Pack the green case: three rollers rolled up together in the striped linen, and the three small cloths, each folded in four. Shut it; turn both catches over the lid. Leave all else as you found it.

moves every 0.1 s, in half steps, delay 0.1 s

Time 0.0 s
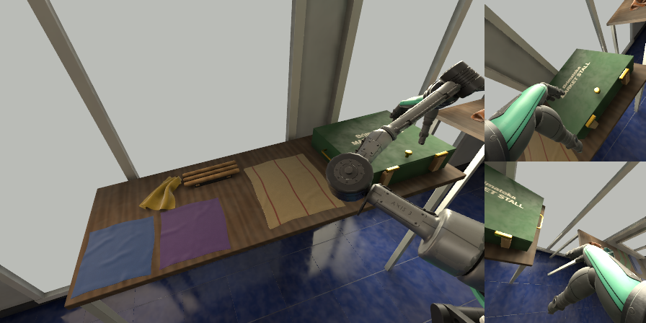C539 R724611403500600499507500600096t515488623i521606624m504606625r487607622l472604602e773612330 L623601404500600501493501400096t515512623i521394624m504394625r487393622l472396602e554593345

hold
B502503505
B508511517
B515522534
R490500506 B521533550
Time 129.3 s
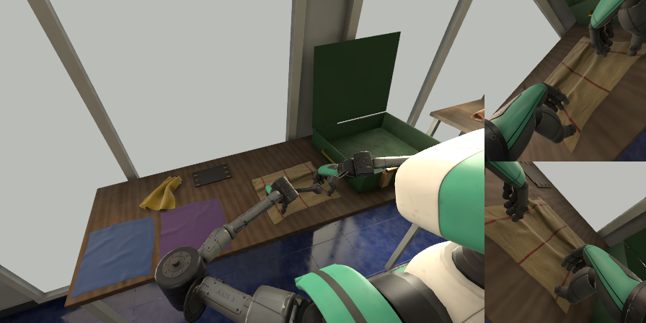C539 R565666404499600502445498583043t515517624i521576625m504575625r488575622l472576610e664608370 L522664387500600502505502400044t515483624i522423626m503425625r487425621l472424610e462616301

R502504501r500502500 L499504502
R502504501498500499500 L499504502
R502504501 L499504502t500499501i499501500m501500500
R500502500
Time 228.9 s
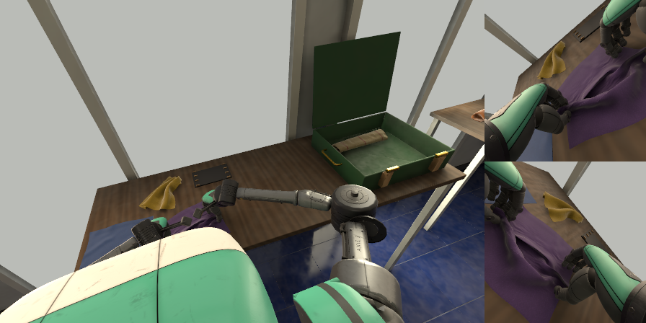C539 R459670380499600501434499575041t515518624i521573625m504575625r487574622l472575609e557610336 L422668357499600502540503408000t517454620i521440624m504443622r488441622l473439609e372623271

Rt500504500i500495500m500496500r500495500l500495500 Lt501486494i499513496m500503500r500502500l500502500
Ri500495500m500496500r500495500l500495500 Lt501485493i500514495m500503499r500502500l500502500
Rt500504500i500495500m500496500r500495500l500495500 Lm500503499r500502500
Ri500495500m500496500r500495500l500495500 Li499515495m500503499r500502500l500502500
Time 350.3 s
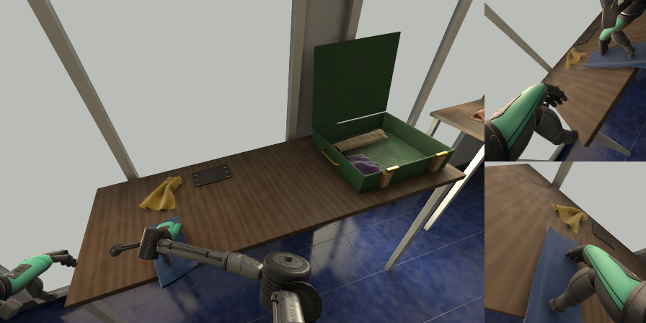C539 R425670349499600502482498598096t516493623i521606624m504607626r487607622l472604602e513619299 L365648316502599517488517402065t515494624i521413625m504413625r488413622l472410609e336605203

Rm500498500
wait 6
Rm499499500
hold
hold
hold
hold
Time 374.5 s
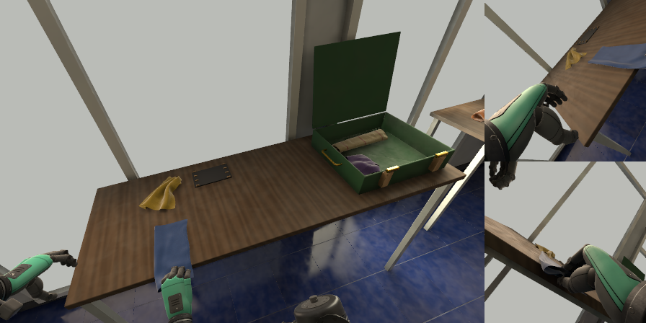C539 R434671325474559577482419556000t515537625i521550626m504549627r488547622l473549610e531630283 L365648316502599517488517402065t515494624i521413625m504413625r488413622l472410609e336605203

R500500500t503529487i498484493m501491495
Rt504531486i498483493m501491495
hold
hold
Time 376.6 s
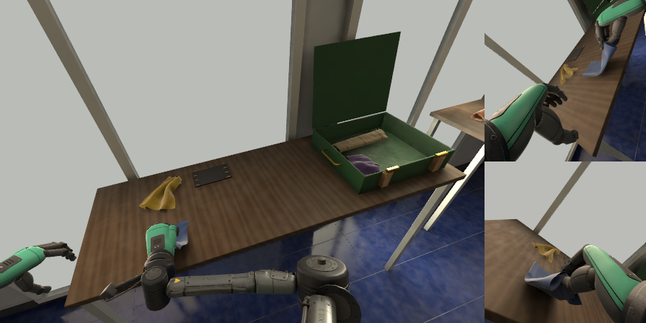C539 R429643341483586549473449581000t514539624i521550626m504548626r488547622l473549610e531617296 L368638316508597521466522409065t515494624i521413625m504413625r488413622l472410609e334601203

R492454530485500494500 L504486500501510498500e497492505
R493456528485500494500 L504486500503510499500
R493454528484500496500 L506486501503510499500
R493454528486500497500 L506484501503512499500
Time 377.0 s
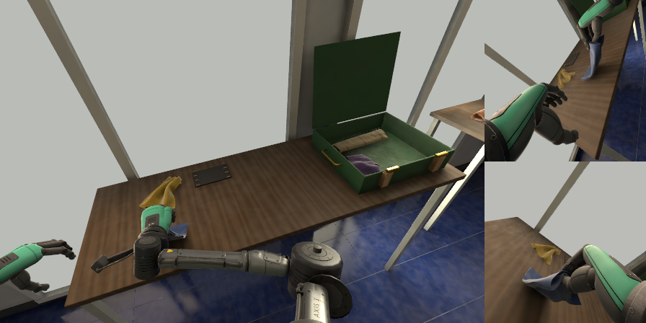C539 R428634347487592538471460587000t514539624i522550626m504548626r488547622l473549610e526612302 L369635316510597522459524412065t515494624i521413625m504413625r488413622l472410609e333599204

R493454528486500497500e480470523 L506486501501512498500
R493456528487500495500 L506488501501510498500
R494454527487500495500 L506488501501510498500
R494454527487500495500 L508486502503510499500
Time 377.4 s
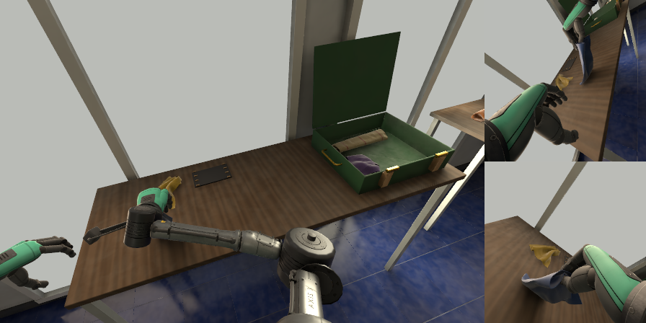C539 R426625352491595529470469590000t514540624i522550626m504548626r488547622l473549610e522606306 L370632317513597522452525416065t515494624i521413625m504413625r488413622l472410609e334600205

R495454525488500498500 L508486502503512499500
R497454526488500498500 L509488501503512499500
R500452523488500498500 L509488501502510497500
R503452523489500496500 L508490502501510498500
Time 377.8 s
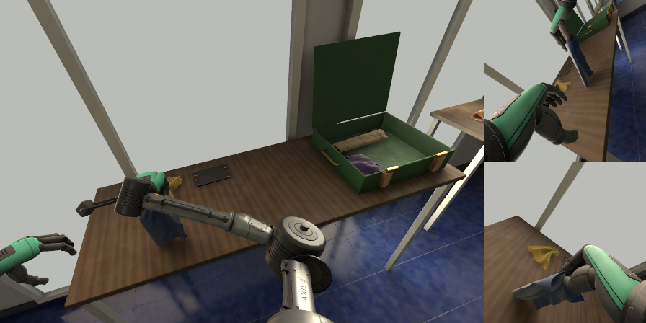C539 R426617357492597521469477592000t514540624i522550626m504549626r488547622l473549610e518603308 L372630317515596522447527420065t515494624i521413625m504413625r488413622l472410609e334601206

R508452518490500497500 L508488502501510498500
R512452516490500497500 L510490503503512499500
R517452514492500498500 L511490504504512498500
R521454512493500496500 L511490504502510497500
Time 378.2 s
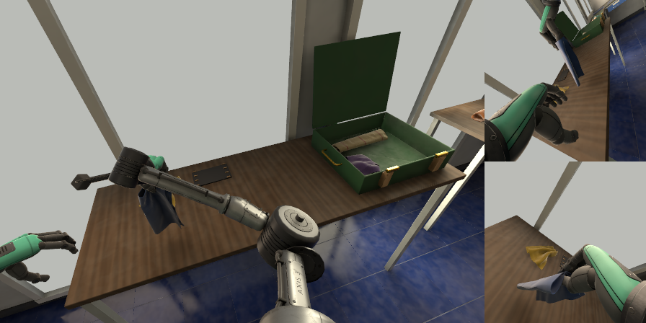C539 R427608360495599514469485594000t514540624i522550626m504549626r488547622l473549610e515597311 L374628318518596522441529424065t515494624i521413625m504413625r488413622l472410609e334602208

R525456512495500497500e507470508 L510490503501510498500
R528458511494500499500 L511490504501510498500
R531460511496500500500 L512492502503510499500
R533462510496500500500 L512492502503510499500
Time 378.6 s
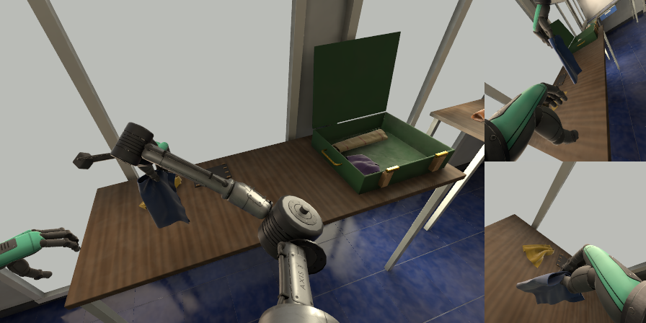C539 R433598363496599510469489594000t514540624i522550626m504549626r488547622l473549610e516591313 L376626318521595522436530430065t515494624i521413625m504413625r488413622l472410609e335604212

R538468510497500498500 L511490504504512498500
R542470510 L511490504502512497500
R544476511 L511492504501510498500
R544480511 L512492502501510498500
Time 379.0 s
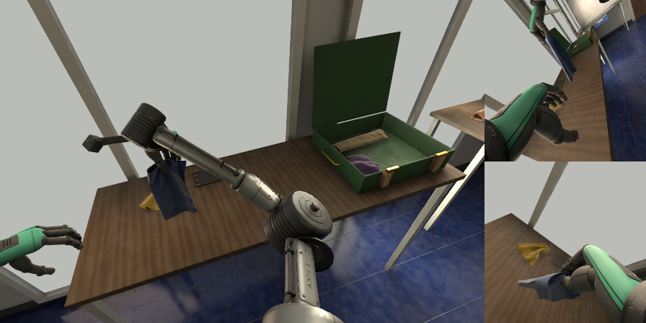C539 R440593364497600508469491595000t514540624i522550626m504549626r488547622l473549610e519589313 L378624319524595522431533435065t515494624i521413625m504413625r488413622l472410609e336606214

R542482510 L511492504501510498500
R541484509 L510494503501510498500
R533488507 L508494502501508498500
R524492507 L506496501
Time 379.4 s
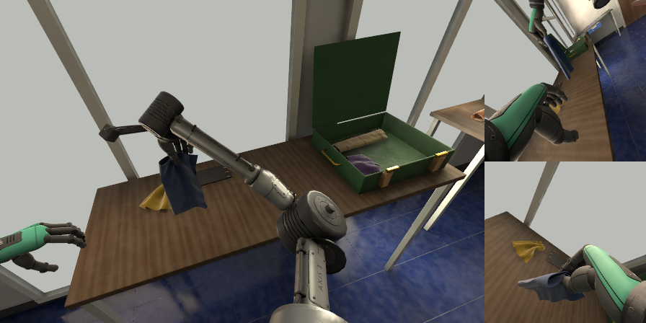C539 R449589367497600508469491595000t514540624i522550626m504549626r488547622l473549609e526588311 L381623320526594521427534441065t515494624i521413625m504413625r488413622l472410609e337607217

R514494503 L503496502503502499500
hold
L500498500500502500500
hold
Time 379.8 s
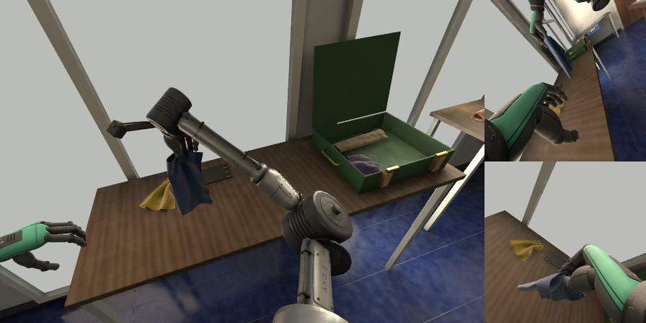C539 R451589367497600508469491595000t514540624i522550626m504549626r488547622l473549610e527588311 L381623320527594522426534442065t515494624i521413625m504413625r488413622l472410609e338607218

hold
hold
hold
hold
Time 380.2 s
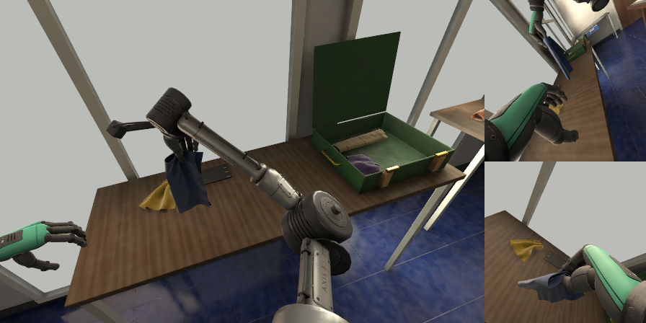C539 R451589367497600508469491595000t514540624i522550626m504549626r488547622l473549610e527588311 L381623320527594521426534442065t515494624i521413625m504413625r488413622l472410609e338607218

hold
hold
L500500500
hold
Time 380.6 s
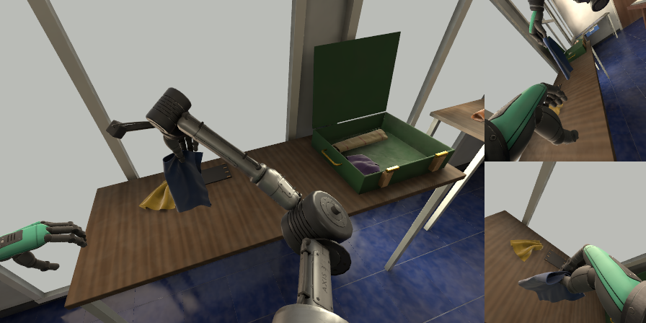C539 R451589367497600508469491595000t514540624i522550626m504549626r488547622l473549609e527588311 L381623320527594521426534442065t515494624i521413625m504413625r488413622l472410609e338607218

hold
hold
hold
hold
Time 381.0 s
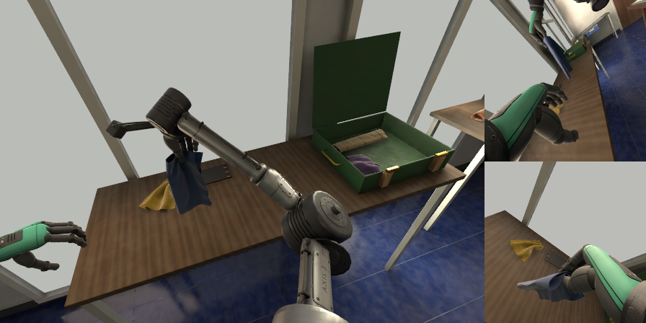C539 R451589367497600508469491595000t514540624i522550626m504549626r488547622l473549610e527588311 L381623320527594521426534442065t515494624i521413625m504413625r488413622l472410609e338607218

hold
B500498500
B500495500
B501490500
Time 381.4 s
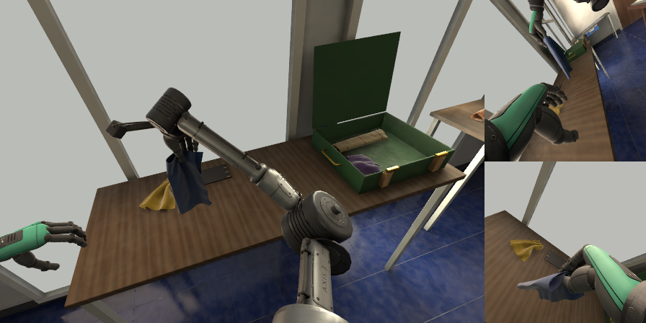C539 R451589367497600508469491595000t514540624i522550626m504549626r488547622l473549609e528588311 L382623320527594521426534442065t515494624i521413625m504413625r488413622l472410609e338607219

B502486500
B502480500
B502476500
B502471500
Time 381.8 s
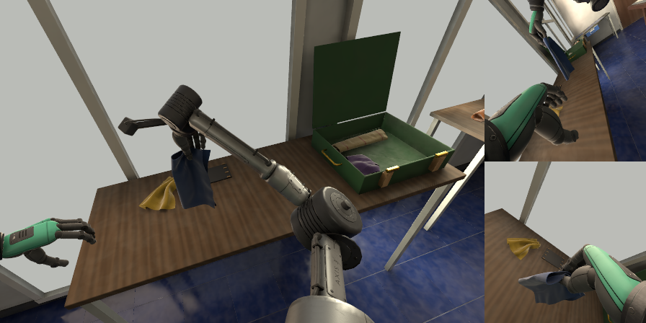C539 R458589371497600508469491595000t514540624i522550626m504549626r488547622l473549610e535588314 L388623323527594521426534442065t515494624i521413625m504413625r488413622l472410609e345607222

B503467499
B504462499
B504458500
R503500502 B504454500
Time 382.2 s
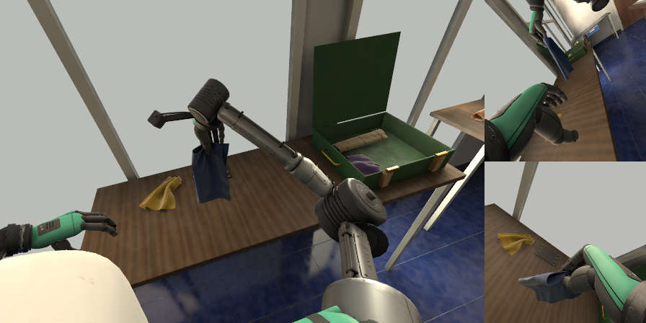C539 R472589376497600508469491595000t514540624i522550626m504549626r488547622l473549610e548588320 L402623329527594521426534442065t515494624i521413625m504413625r488413622l472410609e359607228

B504451500
B505447499
B505444499
B506440499
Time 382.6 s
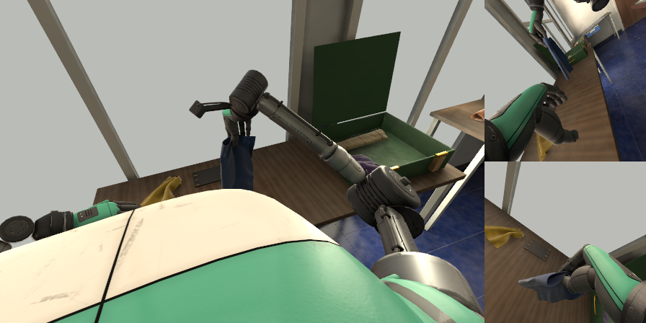C539 R489588383497600508469491595000t514540624i522550626m504549626r488547622l473549609e562588326 L419623336527594521426534442065t515494624i521413625m504413625r488413622l472410609e373607233

B506438500
B506435500
B506433499
B506430499
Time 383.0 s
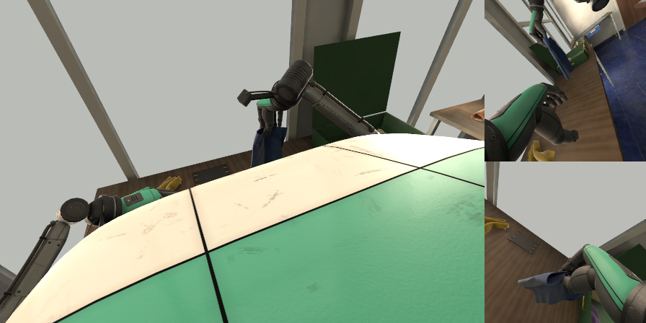C539 R513589393497600508469491595000t514540624i522550626m504549626r488547622l473549610e585588335 L442623346527594521426534442065t515494624i521413625m504413625r488413622l472410609e395607243

B507429500
B507427500
B507426499
B506425499
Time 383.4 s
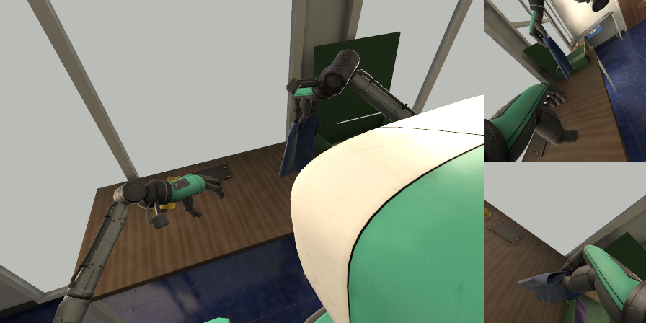C539 R543589406497600508469491595000t514540624i522550626m504549626r488547622l473549610e619588349 L473623359527594521426534442065t515494624i521413625m504413625r488413622l472410609e429607258

B507425499
B507424499
B507424499
B507425500
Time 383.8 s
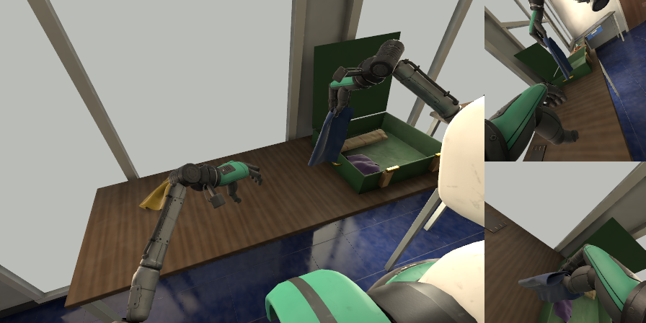C539 R568589416497600508469491595000t514540624i522550626m504549626r488547622l473549609e640588358 L498623370527594521426534443065t515494624i521413625m504413625r488413622l472410609e450607267

B507426500
B507426500
B506427499
B506429499
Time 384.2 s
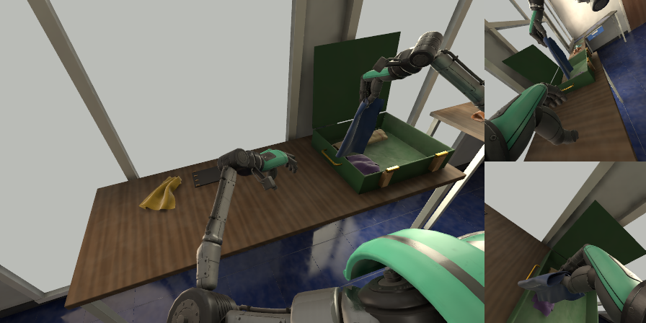C539 R599589429497600508470491595000t514540624i522550626m504549626r488547622l473549609e675588372 L529623383527594521426534443065t515494624i521413625m504413625r488413622l472410609e484607281

B506432499
B507433500
B506436500
B506438499
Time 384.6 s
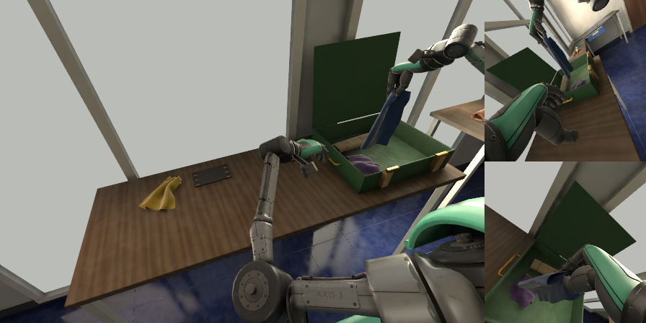C539 R622589438497600508470491595000t514540624i522550626m504549626r488547622l473549610e694588380 L551623392527594521426534443065t515494624i521413625m504413625r488413622l472410609e503607289

B505442499
B505444499
B504448500
B505451500
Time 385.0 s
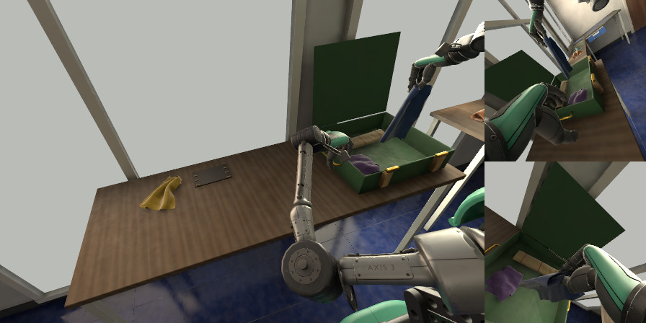C539 R646589448497600508470491595000t514540624i522550626m504549626r488547622l473549610e721588391 L576623402527594521425534443065t515494624i521413625m504413625r488413622l472410609e531607301

B504456500
B504459499
B503464499
B503468500
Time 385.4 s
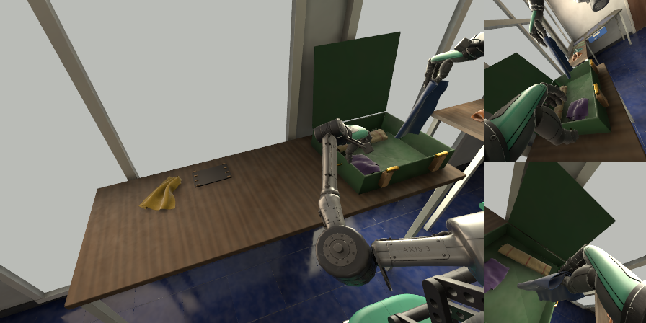C539 R662589455497600508470491595000t514540624i522550626m504549626r488547622l473549610e737588398 L591623409527594521425534443065t515494624i521413625m504413625r488413622l472410609e546607308

B502473500
B502477500
B502482500
B502486500
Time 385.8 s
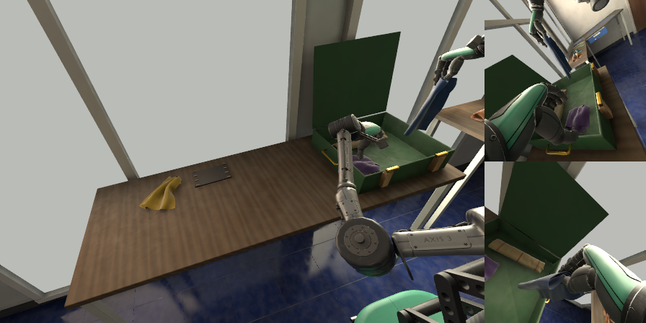C539 R671589459497600508470491595000t514540624i522550626m504549626r488547622l473549610e746588401 L600622412527594521425534443065t515494624i521413625m504413625r488413622l472410609e555607311

B501491500
hold
hold
hold
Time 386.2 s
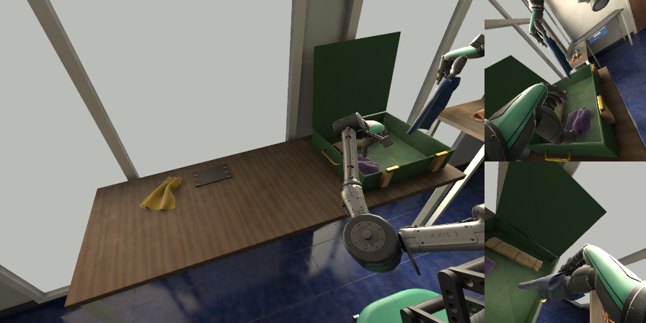C539 R673589460497600508470491595000t514540624i522550626m504549626r488547622l473549609e748588402 L603623413527594521425534443065t515494624i521413625m504413625r488413622l472410609e557607312

hold
hold
hold
hold
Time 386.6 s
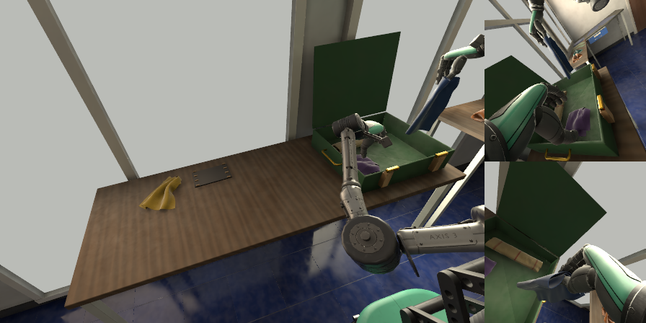C539 R673589459497600508470491595000t514540624i522550626m504549626r488547622l473549609e748588402 L602623413527594521425534443065t515494624i521413625m504413625r488413622l472410609e557607312

hold
hold
hold
hold
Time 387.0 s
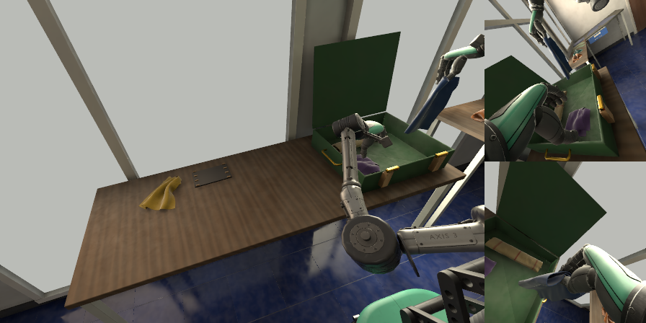C539 R673589459497600508470491595000t514540624i522550626m504549626r488547622l473549609e748588402 L602623413527594521425534443065t515494624i521413625m504413625r488413622l472410609e557607312

hold
hold
hold
hold
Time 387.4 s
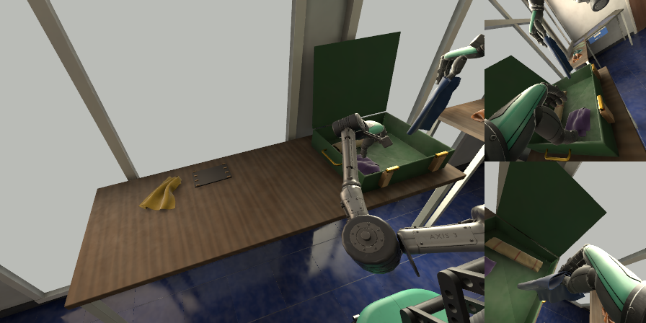C539 R673589459497600508470491595000t514540624i522550626m504549626r488547622l473549610e748588402 L602623413527594521425534443065t515494624i521413625m504413625r488413622l472410609e557607312

hold
hold
hold
hold
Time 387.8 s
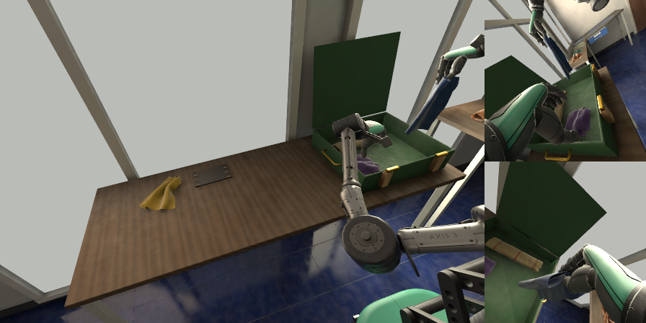C539 R673589459497600508470491595000t514540624i522550626m504549626r488547622l473549610e748588402 L602623413527594521425534443065t515494624i521413625m504413625r488413622l472410609e557607312

hold
hold
hold
hold
hold
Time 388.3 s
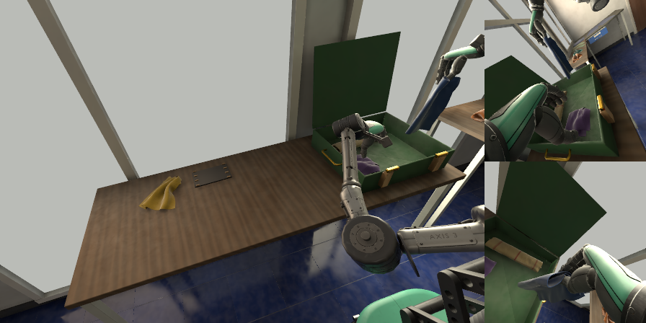C539 R673589459497600508470491595000t514540624i522550626m504549626r488547622l473549609e748588402 L602623413527594521425534443065t515494624i521413625m504413625r488413622l472410609e557607312

hold
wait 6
R495502504
R492506509500498500500
R487512515500496500500
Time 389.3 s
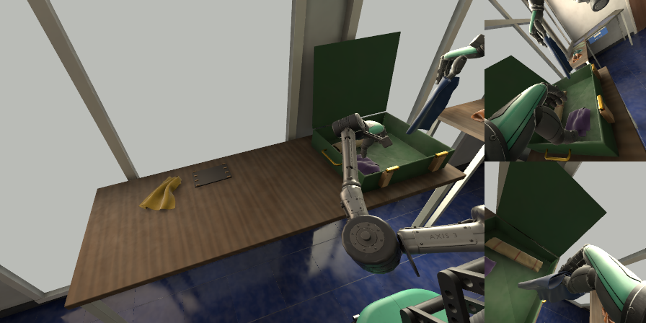C539 R672589460497600508470491595000t514540624i522550626m504549626r488547622l473549610e747588402 L602623413527594521425534443065t515494624i521413625m504413625r488413622l472410609e557607312

R485516519502496501500
R481516521502496501500
R483516522502496501500
R483516522502496501500
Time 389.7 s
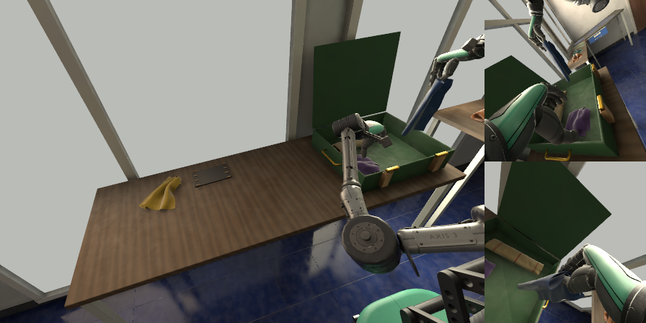C539 R669592464497600509467491594000t514540624i522550626m504549626r488547622l473549609e744589403 L602623413527594521425534443065t515494624i521413625m504413625r488413622l472410609e557607312

R485520522503496499500
R485522522503496499500
R488524521
R491526520503498502500
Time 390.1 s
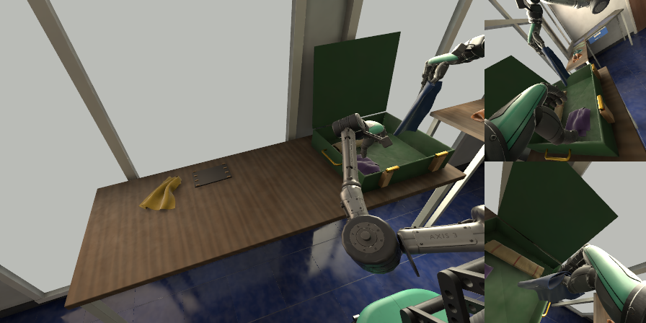C539 R666596468497599510465490593000t514540624i522550626m504549626r488547622l473549609e742590403 L602623413527594521425534443065t515494624i521413625m504413625r488413622l472410609e557607312

R493526517
R496528516503500502500
R494528515
R493530517503500502500
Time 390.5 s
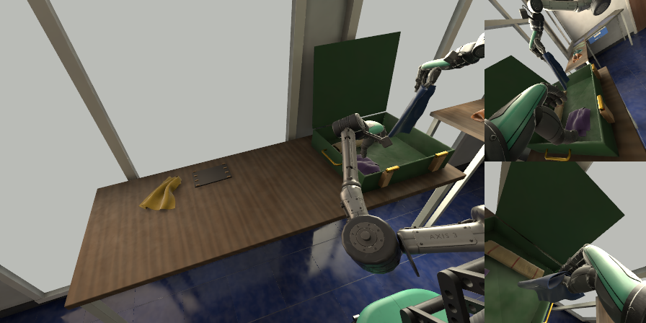C539 R664601472496599511464488593000t514540624i522550626m504549626r488547622l473549609e741592403 L602623413527594521425534443065t515494624i521413625m504413625r488413622l472410609e557607312

R494530515
R498532512
R498532508503500502500
R500534504
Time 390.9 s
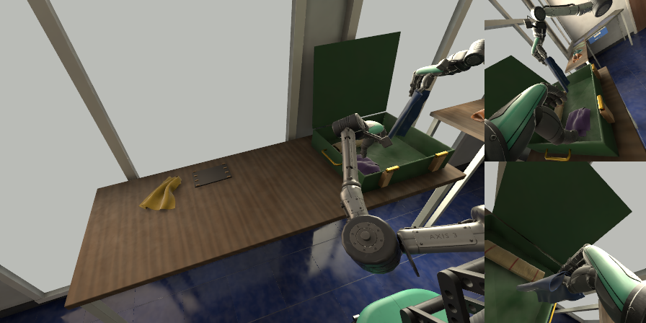C539 R663608475495599513464486592000t514540624i522550626m504549626r488547622l473549610e741595402 L602623413527594521425534443065t515494624i521413625m504413625r488413622l472410609e557607312

R501532503504500500500
R500528500504500500500
R500526500
R500520500502500501500
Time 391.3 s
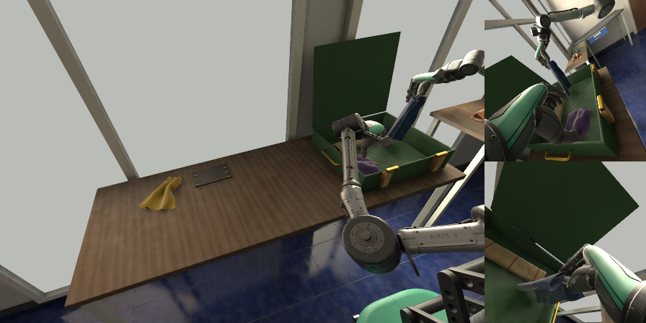C539 R663614476494599515464484592000t514540624i522550626m504549626r488547622l473549610e742598401 L602623413527594521425534443065t515494624i521413625m504413625r488413622l472410609e557607312

R500514500
R500506500
hold
hold
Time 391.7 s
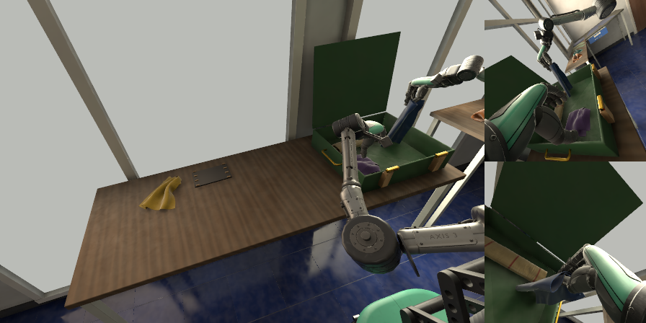C539 R663617476494599516464483592000t514540624i522550626m504549626r488547622l473549609e743599400 L602623413527594521425534443065t515494624i521413625m504413625r488413622l472410609e557607312

hold
hold
hold
R502502497502502501500
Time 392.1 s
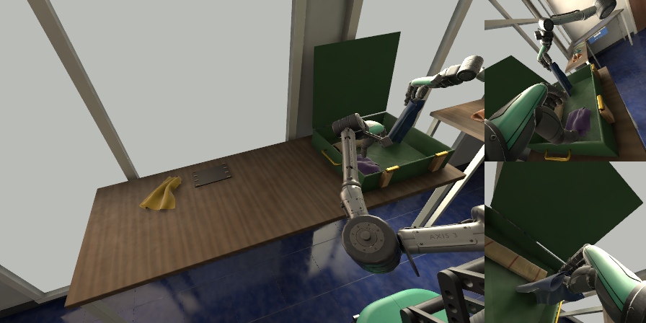C539 R663617476494599516464483592000t514540624i522550626m504549626r488547622l473549610e743599400 L602623413527594521425534443065t515494624i521413625m504413625r488413622l472410609e557607312

R502508492
R504514489503502502500
R503516486e518506492
R504516484503502502500
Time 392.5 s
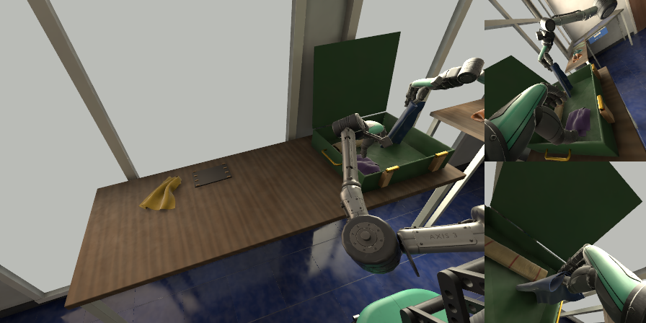C539 R663619474493598518465481592000t514540624i522550626m504549626r488547622l473549610e745601399 L602623413527594521425534443065t515494624i521413625m504413625r488413622l472410609e557607312

R505516482
R506518481502502501500
R506514481503502499500
R506514481
